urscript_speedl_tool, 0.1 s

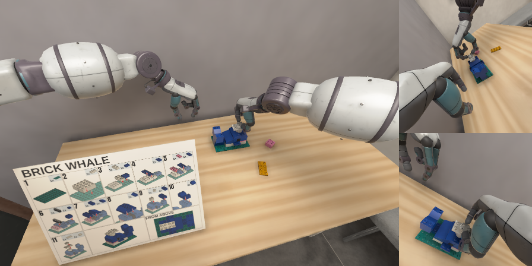R 179 491 521, -4 100 1, -20 -2 98, 12, tips 24 34 134, 27 79 136, 9 56 79. L -56 457 547, 1 100 1, -97 1 -24, 21, tips 21 -29 153, 23 -87 154, 9 -54 93. Base. Head 11 46. Camera 594, 0 72 69, 100 0 0

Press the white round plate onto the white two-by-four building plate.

speedl(in_tool([0.000, 0.000, 0.000, 0.00, 0.00, 0.00]), a=5) # right
rq_move(255) # right
set_thumb([0.000, 0.000, 0.000]) # right
set_index([0.000, 0.000, 0.000]) # right
set_middle([0.000, 0.000, 0.000]) # right
speedl(in_tool([0.000, 0.000, 0.000, 0.00, 0.00, 0.00]), a=5) # left
rq_move(212) # left
set_thumb([0.000, 0.000, 0.000]) # left
set_index([0.000, 0.000, 0.000]) # left
set_middle([0.000, 0.000, 0.000]) # left
set_base([0.000, 0.000, 0.00])
set_head([0.00, 0.00])
